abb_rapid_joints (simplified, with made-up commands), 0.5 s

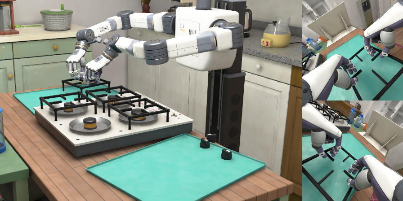R joints 80 78 -90 102 99 -42 -5, 533 -350 67, -4 17 -98, 90 44 4, 16, tips 15 30 124, 24 61 126, 6 62 125, -10 40 66, -22 39 60. L joints 81 -11 -93 81 41 -79 96, 512 -236 67, 3 -18 -98, -100 7 -4, 14, tips 15 -32 124, 24 -60 126, 6 -61 125, -10 -40 66, -21 -39 59. Torso joints 641. Base. Camera 1373 1685 628, -50 -81 -30, -85 52 1
T_ROB_R: MoveAbsJ [79.8,78.2,-90.0,102.2,99.0,-42.1,-5.1], v10, fine, tool0;
T_ROB_R: g_MoveTo 16.1;
T_ROB_R: Set_thumb [15.0,30.4,124.1];
T_ROB_R: Set_index [23.8,60.5,125.5];
T_ROB_R: Set_middle [6.0,62.4,124.9];
T_ROB_R: Set_ring [-9.7,39.9,65.7];
T_ROB_R: Set_little [-21.5,38.8,59.7];
T_ROB_L: MoveAbsJ [80.8,-10.9,-92.7,80.8,41.2,-78.8,96.1], v10, fine, tool0;
T_ROB_L: g_MoveTo 13.8;
T_ROB_L: Set_thumb [15.2,-31.9,124.4];
T_ROB_L: Set_index [24.0,-60.3,125.7];
T_ROB_L: Set_middle [6.3,-61.3,125.1];
T_ROB_L: Set_ring [-9.6,-39.9,66.0];
T_ROB_L: Set_little [-21.1,-39.4,59.4];
Set_torso [640.9];
Set_base [0.0,0.0,0.0];

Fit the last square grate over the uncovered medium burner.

T_ROB_R: MoveAbsJ [78.9,78.0,-90.3,101.9,98.9,-40.7,-5.4], v20, fine, tool0;
T_ROB_R: g_MoveTo 5.1;
T_ROB_R: Set_thumb [15.1,37.1,124.1];
T_ROB_R: Set_index [23.8,58.2,125.6];
T_ROB_R: Set_middle [6.0,54.7,125.0];
T_ROB_R: Set_ring [-9.7,40.5,64.8];
T_ROB_R: Set_little [-21.3,38.8,59.7];
T_ROB_L: MoveAbsJ [80.0,-11.0,-93.2,80.4,40.5,-78.3,96.3], v20, fine, tool0;
T_ROB_L: g_MoveTo 4.8;
T_ROB_L: Set_thumb [15.3,-33.5,124.6];
T_ROB_L: Set_index [24.0,-56.4,124.9];
T_ROB_L: Set_middle [6.3,-51.7,125.2];
T_ROB_L: Set_ring [-9.7,-39.9,66.0];
T_ROB_L: Set_little [-21.8,-39.5,58.9];
Set_base [0.0,-0.1,0.0];
